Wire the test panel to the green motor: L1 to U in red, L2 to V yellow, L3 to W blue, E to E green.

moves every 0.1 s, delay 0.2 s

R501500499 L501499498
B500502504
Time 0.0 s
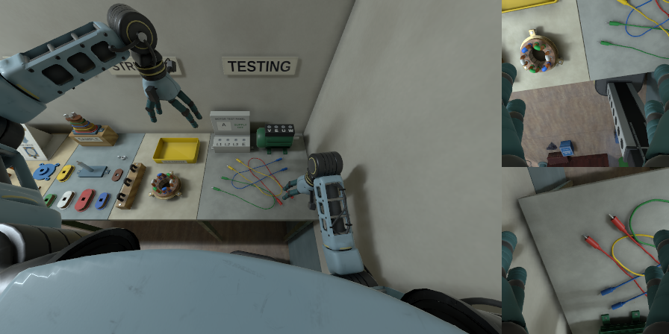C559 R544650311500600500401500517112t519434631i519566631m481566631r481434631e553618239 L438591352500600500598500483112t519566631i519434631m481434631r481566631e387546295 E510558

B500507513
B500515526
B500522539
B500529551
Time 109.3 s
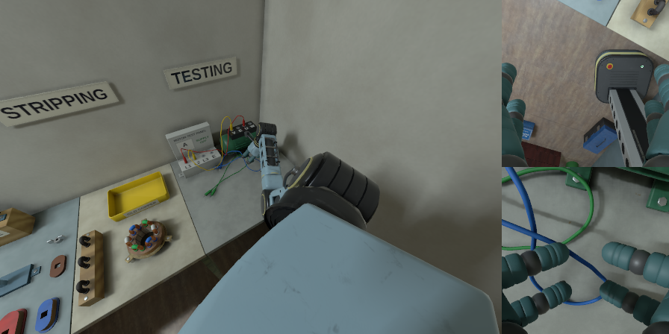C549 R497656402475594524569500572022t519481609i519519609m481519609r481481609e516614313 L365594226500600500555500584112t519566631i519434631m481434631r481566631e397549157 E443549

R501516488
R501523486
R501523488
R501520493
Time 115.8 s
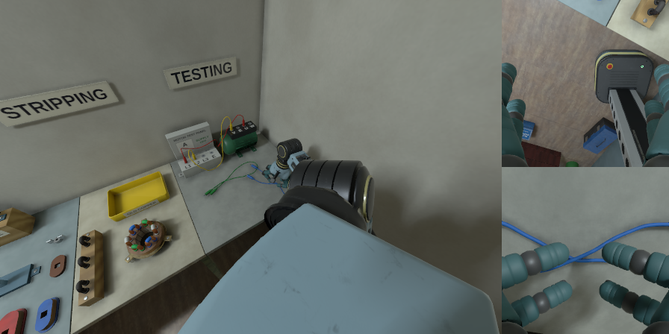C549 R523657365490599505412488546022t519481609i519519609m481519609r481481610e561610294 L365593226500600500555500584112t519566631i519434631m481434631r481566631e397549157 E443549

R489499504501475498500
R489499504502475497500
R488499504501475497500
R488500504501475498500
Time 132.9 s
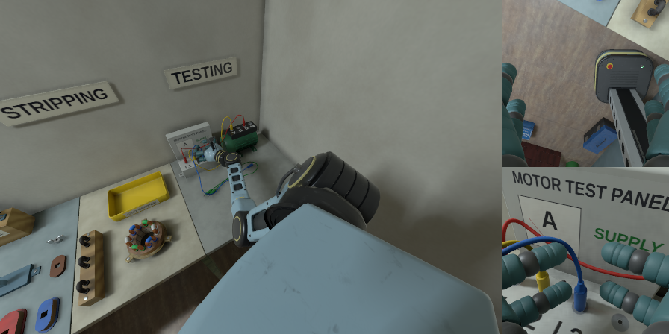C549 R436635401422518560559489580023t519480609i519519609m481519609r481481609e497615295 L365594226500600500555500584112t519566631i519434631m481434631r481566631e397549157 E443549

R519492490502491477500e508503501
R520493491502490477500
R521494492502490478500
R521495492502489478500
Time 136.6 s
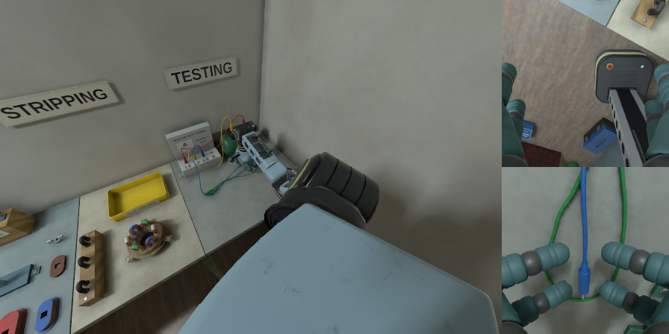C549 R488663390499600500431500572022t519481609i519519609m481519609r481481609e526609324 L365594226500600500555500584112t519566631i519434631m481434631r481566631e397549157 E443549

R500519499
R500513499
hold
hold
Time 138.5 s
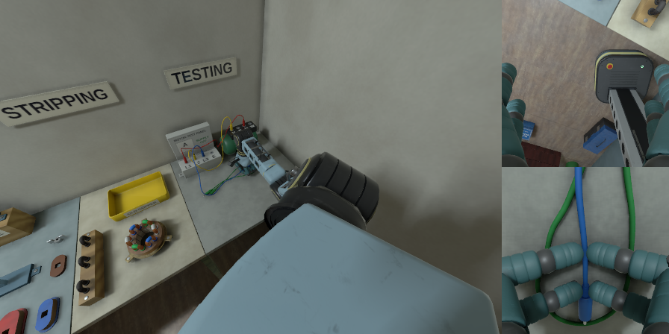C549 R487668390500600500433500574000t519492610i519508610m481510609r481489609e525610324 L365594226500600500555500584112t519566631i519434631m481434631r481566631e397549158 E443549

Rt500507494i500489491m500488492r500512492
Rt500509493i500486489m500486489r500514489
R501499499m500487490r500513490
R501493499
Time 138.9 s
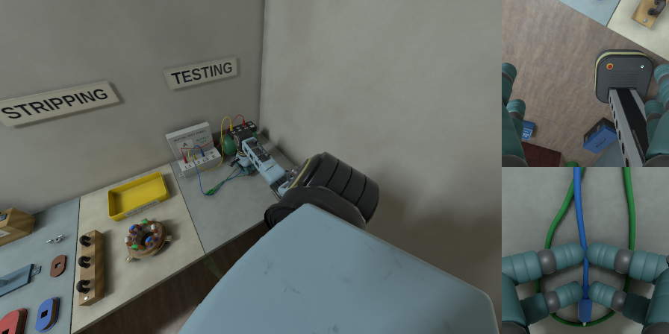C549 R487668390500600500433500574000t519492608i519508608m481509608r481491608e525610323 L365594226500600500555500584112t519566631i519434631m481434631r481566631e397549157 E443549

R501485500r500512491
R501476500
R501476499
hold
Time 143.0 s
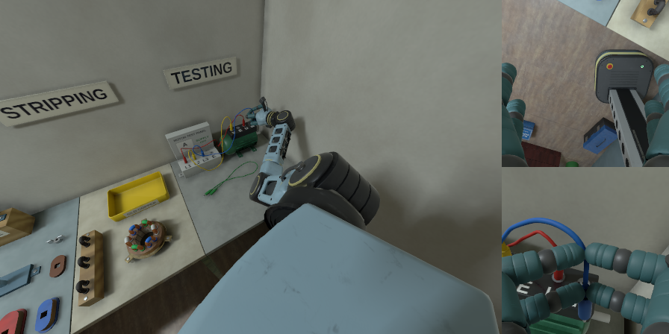C549 R496611438440520577577487563000t519492608i519507608m481508608r481492608e507608322 L365593226500600500555500584112t519566631i519434631m481434631r481566631e397549157 E443549

R494500514507508518500
R494500511506506515500
R496500506504504510500
hold
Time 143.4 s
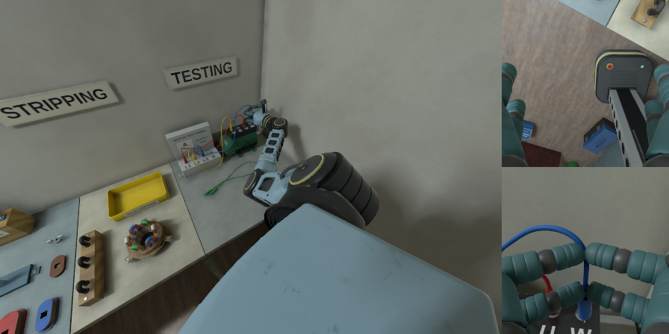C549 R494611442444504583583497556000t519492608i519507608m481508608r481492608e504606323 L365593226500600500555500584112t519566631i519434631m481434631r481566631e397549157 E443549

Rt500508494i500488491m500489492r500511492
Ri500487490r500511491
hold
Rm500489491
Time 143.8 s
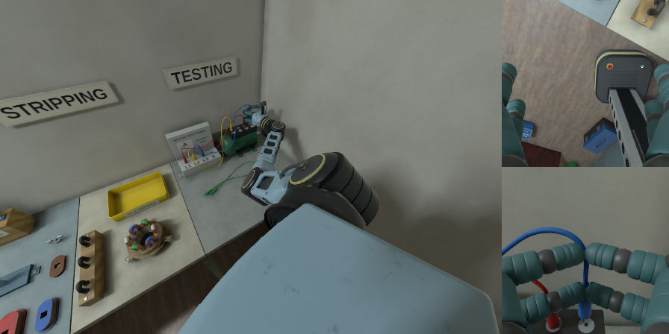C549 R493611443445500584584500555000t519492608i519507608m481507607r481493608e503605323 L365593226500600500555500584112t519566631i519434631m481434631r481566631e397549157 E443549

R501499500
hold
hold
hold
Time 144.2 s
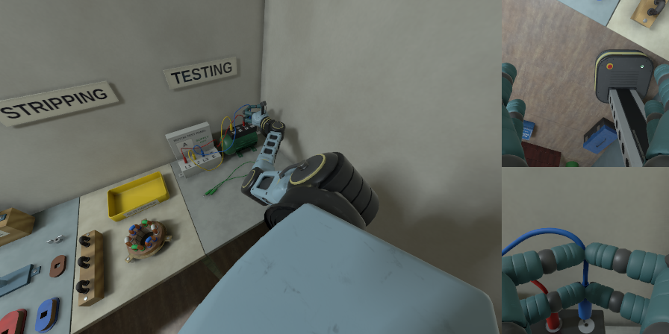C549 R493611443445500584584500555000t519492608i519507608m481507607r481493608e503605323 L365593226500600500555500584112t519566631i519434631m481434631r481566631e397549157 E443549

hold
hold
hold
hold
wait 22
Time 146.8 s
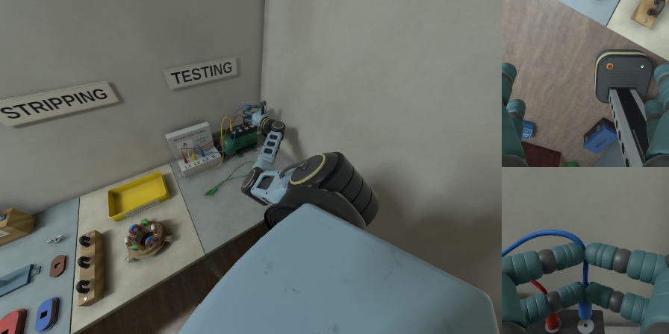C549 R493611443445500584584500555000t519492608i519507608m481507607r481493608e503605324 L365593226500600500555500584112t519566631i519434631m481434631r481566631e397549157 E443549

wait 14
R500502499502500500500
R500505499503500500500
R499507500503500500500
R499507501
R499506502
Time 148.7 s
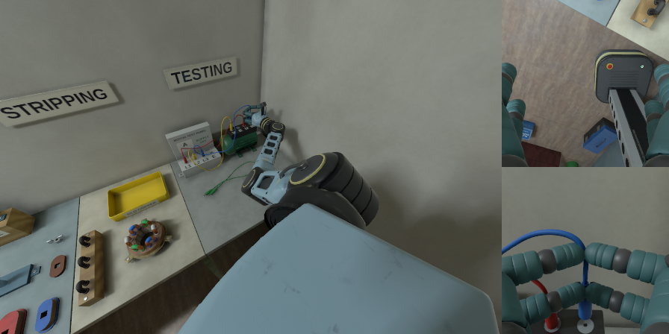C549 R493612443445498584584499555000t519492608i519507608m481507607r481493608e503605324 L365593226500600500555500584112t519566631i519434631m481434631r481566631e397549157 E443549

R499505502
R499504501
R500503500
R501503499
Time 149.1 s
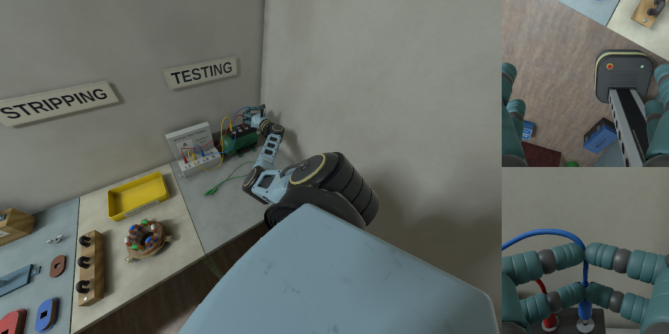C549 R492614444445498584584498555000t519492608i519507608m481507607r481493607e504605324 L365593226500600500555500584112t519566631i519434631m481434631r481566631e397549157 E443549

R502503498
hold
hold
hold
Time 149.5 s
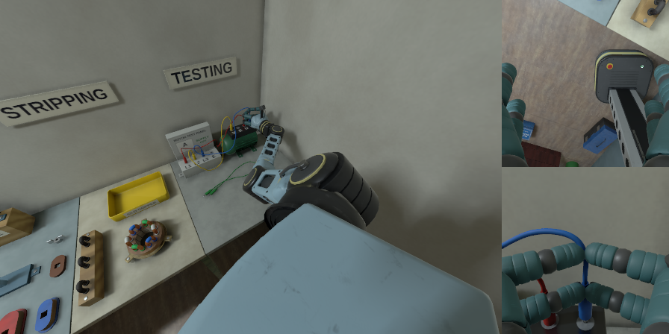C549 R492615444445498584584498555000t519492608i519507608m481507607r481493608e504605325 L365593226500600500555500584112t519566631i519434631m481434631r481566631e397549157 E443549

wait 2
R501504499
R501507499
R501511500
R500514500
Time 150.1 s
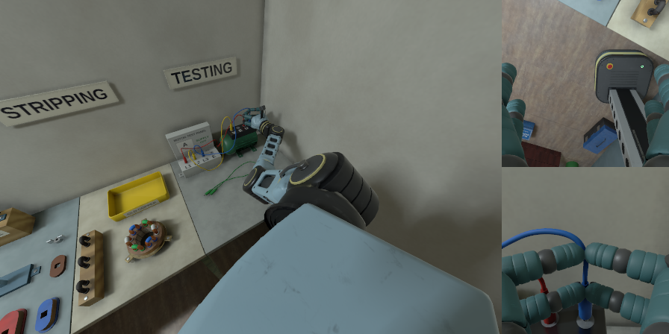C549 R492616444445498584584498555000t519492608i519507608m481507607r481493608e504605325 L365593226500600500555500584112t519566631i519434631m481434631r481566631e397549157 E443549

R500514500
R499514501
R499511503
hold
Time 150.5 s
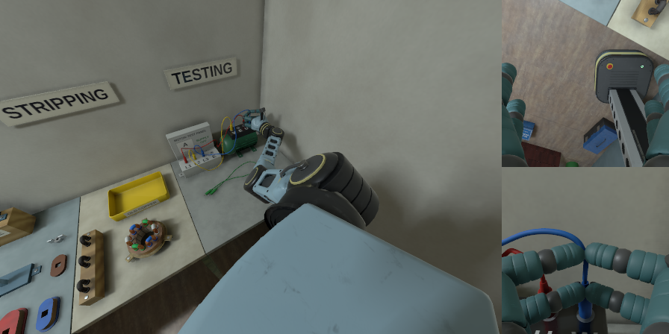C549 R492618445445497584584498555000t519492608i519507608m481507607r481493608e505605327 L365594226500600500555500584112t519566631i519434631m481434631r481566631e397549158 E443549

hold
hold
hold
R499506502
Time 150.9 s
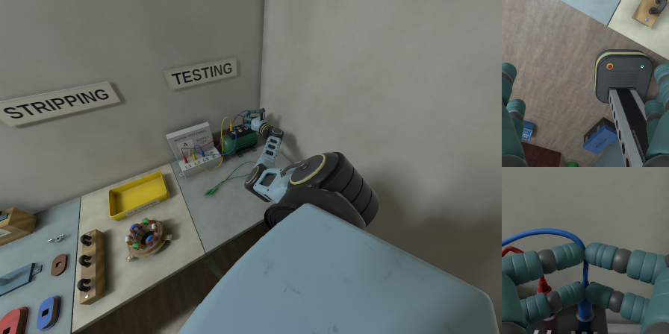C549 R492618446446497584584498554000t519492608i519507608m481507607r481493608e505604328 L365594227500600500555499584112t519566631i519434631m481434631r481566631e397549159 E443549

R500501501
R500499501
R500497500
R500496500
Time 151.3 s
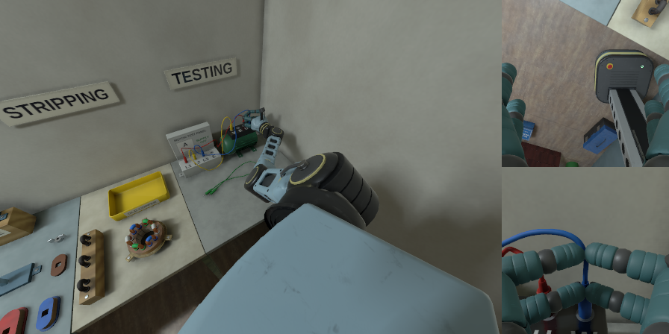C549 R492618445445499584584498555000t519492608i519507608m481507607r481493608e505605326 L365593226500600500555500584112t519566631i519434631m481434631r481566631e397549158 E443549

hold
hold
hold
Rm500489492r500511491
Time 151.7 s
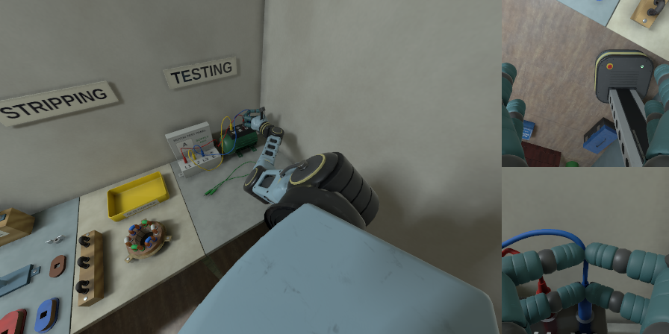C549 R492618444445498584584499555000t519492608i519507608m481507607r481493608e505605324 L365593226500600500555500584112t519566631i519434631m481434631r481566631e397549157 E443549

R500497499501500500500t500504496i500493493m500494495r500506494
Rt500495499i500503498m500504499r500496499
Rt500489501i500511501m500511502r500489502
Rt500489501i500513501m500513502r500488502
Rt500490502m500510503r500489503
Ri500505501m500505501r500495501
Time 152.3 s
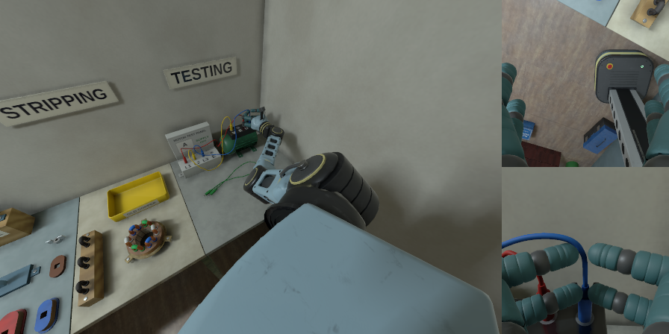C549 R492617444445498584584498555015t519484609i519515608m481514608r481485608e505605325 L365593226500600500555500584112t519566631i519434631m481434631r481566631e397549157 E443549

Rt500496500
Rt500498500
R501499499t500499500e505502499
Rt500501500e513507497
Re521510495
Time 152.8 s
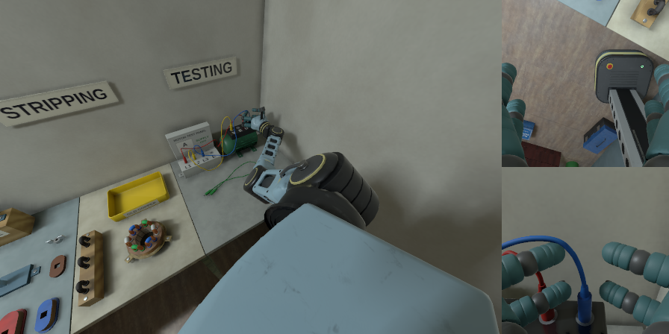C549 R492617444445498584584498555026t519478609i519520609m481519609r481480609e505605325 L365593226500600500555500584112t519566631i519434631m481434631r481566631e397549157 E443549

R502499496498500500500t500502500e525512492
R505497491495499501500e524513489
R508496485490497502500
R510494479485496502500t500501500
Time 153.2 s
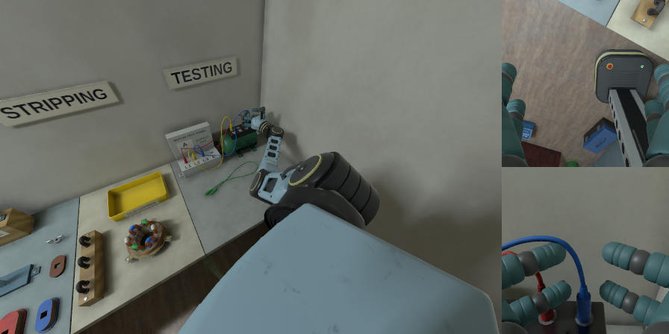C549 R493617444445499584584499555024t519479609i519520609m481519609r481480609e512609322 L365593226500600500555500584112t519566631i519434631m481434631r481566631e397549157 E443549

R512493474480496502500t500501500
R512494471477497502500
R511495470475498502500
R509497469475498502500
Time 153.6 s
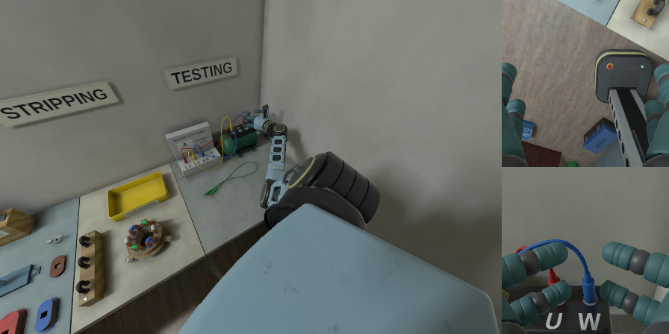C549 R496616438442512581582510557023t519481609i519520609m481519609r481480609e518613317 L365594226500600500555500584112t519566631i519434631m481434631r481566631e397549157 E443549

R507498469474499501500
R505500469474500500500
R502501469474501500500
R499503469475502499500
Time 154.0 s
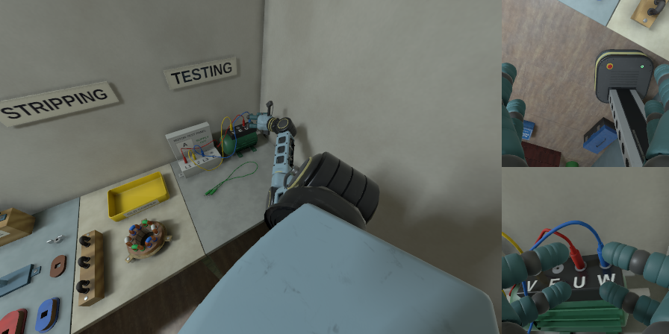C549 R498615428440532574580527554023t519481609i519520609m481519609r481480609e520615313 L365594226500600500555500584112t519566631i519434631m481434631r481566631e397549157 E443549

R496504468475502499500
R493506468475503498500
R490508468474504497500
R487510468475506497500
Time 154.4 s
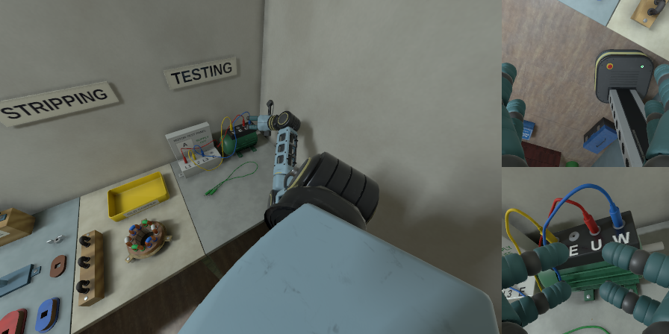C549 R497617418442551563582539543023t519481609i519520609m481519609r481480609e520616312 L365594226500600500555500584112t519566631i519434631m481434631r481566631e397549157 E443549

R484512468475507496500
R481514467476508495500
R478515467476508495500
R476517467477509494500
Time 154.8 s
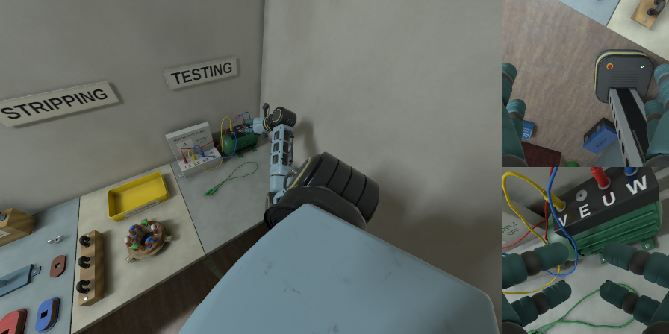C549 R492621406449571549586546523023t519481609i519520609m481519609r481480609e517616311 L365594226500600500555500584112t519566631i519434631m481434631r481566631e397549157 E443549

R474519467478510493500
R472522467479511492500
R470523466479513492500
R468526466480514491500
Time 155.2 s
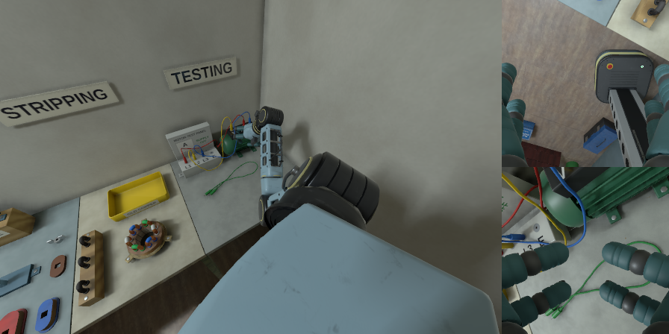C549 R485627397458583536590543505023t519481609i519520609m481519609r481480609e512616308 L365594226500600500555500584112t519566631i519434631m481434631r481566631e397549157 E443549

R466528466481514490500
R465529466483515490500
R465531465484515489500
R466533465485516489500
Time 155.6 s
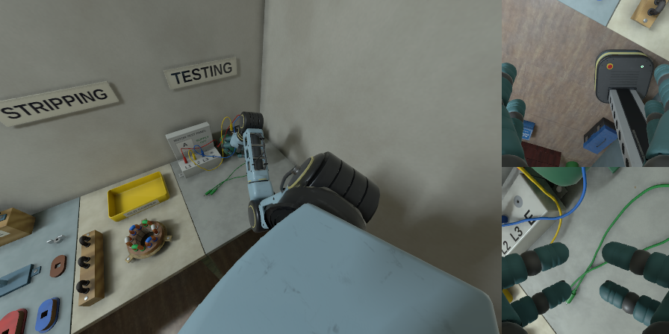C549 R475636386472593522593533482023t519481609i519520609m481519609r481480609e504615304 L365594226500600500555500584112t519566631i519434631m481434631r481566631e397549157 E443549

R468534465486516489500
R471534467488516489500
R474531470490515490500
R479529473492514491500
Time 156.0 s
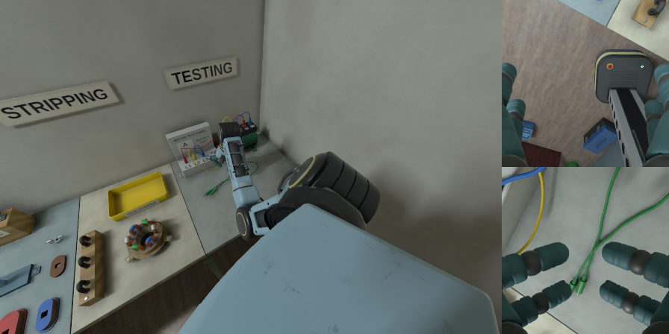C549 R464647374486599510591517461023t519481609i519520609m481519609r481480609e497614299 L365594226500600500555500584112t519566631i519434631m481434631r481566631e397549157 E443549

R484525477494512493500
R489521481496510494500
R493515485497508496500
R496509491
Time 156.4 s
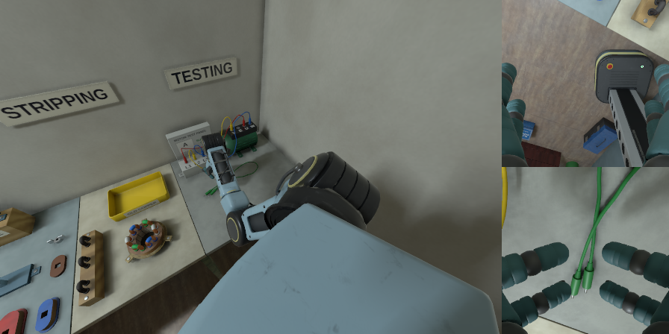C549 R458656366497600502584504447023t519481609i519520609m481519609r481480609e492612296 L365594226500600500555500584112t519566631i519434631m481434631r481566631e397549157 E443549

R499504496499502499500
hold
R501500500
hold
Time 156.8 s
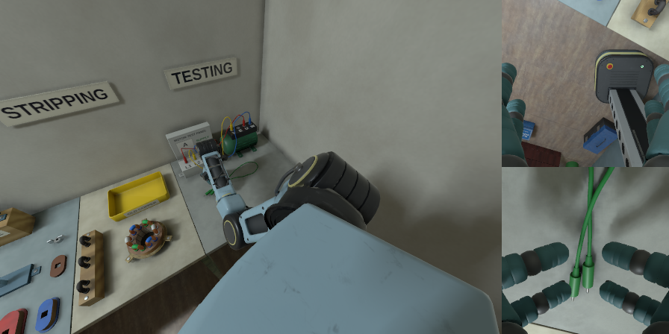C549 R456659363500600500582500442023t519481609i519520609m481519609r481480609e491612295 L365594226500600500555500584112t519566631i519434631m481434631r481566631e397549157 E443549

hold
R492498492497500502500
R483498484494500504500
R472501474491500507500
R465505468490500508500e492496495
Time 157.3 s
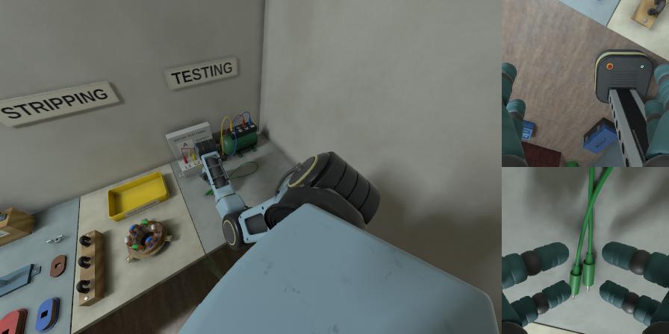C549 R454659361499600498582500442023t519481609i519520609m481519609r481480609e490612295 L365594226500600500555500584112t519566631i519434631m481434631r481566631e397549157 E443549

R463510466490500508500e496499497
R466514469491500507500e501501501
R475516477493500505500e502501502
R485516485e502501502
